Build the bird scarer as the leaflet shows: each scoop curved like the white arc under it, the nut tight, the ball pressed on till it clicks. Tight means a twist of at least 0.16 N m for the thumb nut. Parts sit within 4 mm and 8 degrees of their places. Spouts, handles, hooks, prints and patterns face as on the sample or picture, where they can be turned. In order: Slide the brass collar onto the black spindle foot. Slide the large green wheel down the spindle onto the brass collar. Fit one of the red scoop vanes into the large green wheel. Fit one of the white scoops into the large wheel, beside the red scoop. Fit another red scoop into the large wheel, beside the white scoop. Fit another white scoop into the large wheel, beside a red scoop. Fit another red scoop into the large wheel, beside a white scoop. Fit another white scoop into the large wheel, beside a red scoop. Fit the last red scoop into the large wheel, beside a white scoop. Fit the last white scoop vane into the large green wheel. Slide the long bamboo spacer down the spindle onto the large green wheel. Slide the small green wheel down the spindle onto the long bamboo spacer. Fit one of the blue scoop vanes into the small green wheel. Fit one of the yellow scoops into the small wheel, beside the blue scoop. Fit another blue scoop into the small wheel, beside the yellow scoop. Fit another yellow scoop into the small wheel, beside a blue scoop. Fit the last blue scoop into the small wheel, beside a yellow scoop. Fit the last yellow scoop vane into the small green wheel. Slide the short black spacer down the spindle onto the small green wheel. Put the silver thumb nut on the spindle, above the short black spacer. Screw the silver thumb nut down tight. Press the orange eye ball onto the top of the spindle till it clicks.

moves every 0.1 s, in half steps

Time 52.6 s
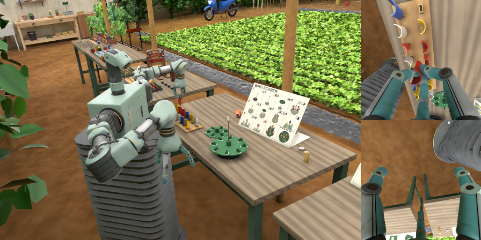C524 R477664501501600499529500596142t500418647i571541647m429541647e428625455 L481693767490599504565504576000t500506645i498493643m494507643e422639737

L449502633506462500500e533494506
L450510630507462502500e550500505
L453522621507464502500
L460534608507466502500
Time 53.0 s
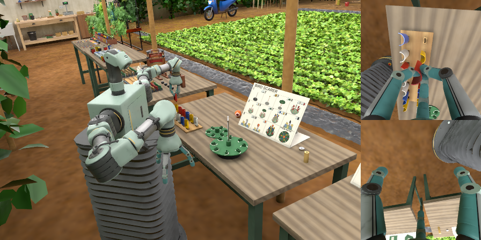C524 R477664501501600499529500596142t500418647i571541647m429541647e428625455 L473694789489599504546502589000t500506645i498493643m494507643e429639738

L469550584506474500500
L478558562504484501500
L487554536
L493540517
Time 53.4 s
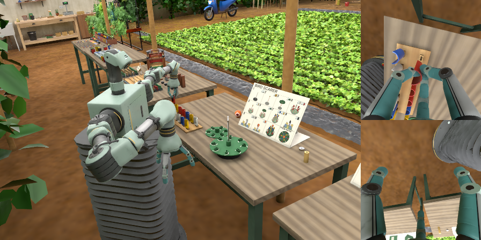C524 R477664501501600499529500596142t500418647i571541647m429541647e427625455 L468704802488599504535500594000t500506645i498493643m494507643e442642737

L497522505
L498508501502500499500
hold
hold
